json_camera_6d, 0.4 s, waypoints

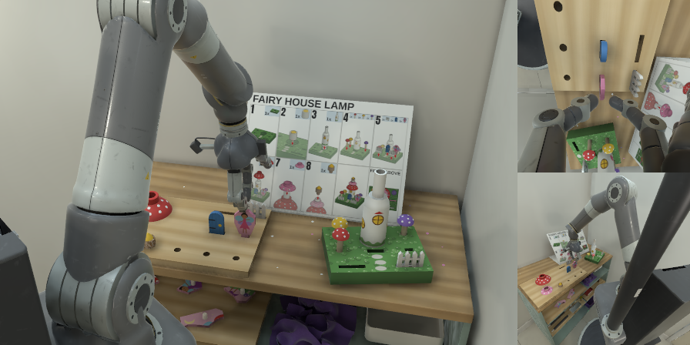R -33 58 1296, 11 83 54, 22 -55 81, 16, tips 0 -21 176, 30 125 157, 0 19 178, -30 125 157. Camera 828, 0 -86 -50
{"arm": {"position": [-0.033, 0.058, 1.296], "rotation": [-0.971, -0.031, 0.239, 0.216, -0.551, 0.806], "gripper": 0.016, "thumb": [0.000, -0.021, 0.176], "index": [0.030, 0.125, 0.157], "middle": [0.000, 0.019, 0.178], "ring": [-0.030, 0.125, 0.157]}}

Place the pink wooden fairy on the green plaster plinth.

{"arm": {"position": [-0.033, 0.092, 1.316], "rotation": [-0.970, -0.033, 0.240, 0.218, -0.552, 0.805], "gripper": 0.016, "thumb": [0.000, -0.021, 0.176], "index": [0.030, 0.124, 0.157], "middle": [0.000, 0.019, 0.178], "ring": [-0.030, 0.124, 0.156]}}
